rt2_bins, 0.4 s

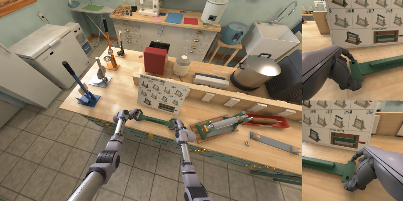R 490 -179 18, 15 54 -83, 94 -33 -5, 44, tips 14 6 124, 24 87 126, 5 43 70, -11 40 62, -27 38 56. L 565 105 18, -15 -54 -83, -98 19 5, 43, tips 14 -7 124, 24 -87 126, 5 -43 70, -11 -40 62, -27 -38 56. Base. Head 0 60. Camera 226 0 902, 50 0 -87, 0 -100 0

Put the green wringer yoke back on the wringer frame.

0 135 129 168 128 128 133 178 129 129 128 128 128 128 128 128 125 128 129 126 128 129 126 131 132 168 128 128 133 179 129 128 128 128 128 128 128 128 126 128 127 126 128 128 127 128 128 128 128 128
